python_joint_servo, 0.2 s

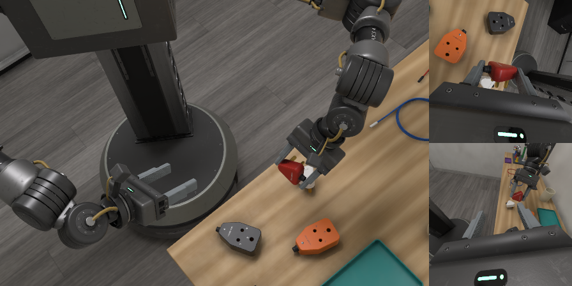R joints 93 -1 -101 59 -28 62 -139, 517 167 292, -54 74 -40, 68 66 32, 70. L joints 51 68 -42 101 -83 13 72, 467 403 154, 12 -50 -86, -74 -61 26, 65. Torso joints 700. Camera 953 301 1154, -50 -6 -86, 8 99 -11
right.servo_j([1.623, -0.024, -1.770, 1.024, -0.482, 1.086, -2.433])
right.gripper.move(0.070)
left.servo_j([0.898, 1.195, -0.731, 1.771, -1.456, 0.223, 1.260])
left.gripper.move(0.065)
torso.move(0.700)

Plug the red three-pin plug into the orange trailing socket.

right.servo_j([1.617, -0.046, -1.795, 0.978, -0.441, 1.085, -2.490])
left.servo_j([1.087, 1.140, -0.938, 1.670, -1.467, 0.359, 1.135])
left.gripper.move(0.059)
torso.move(0.701)
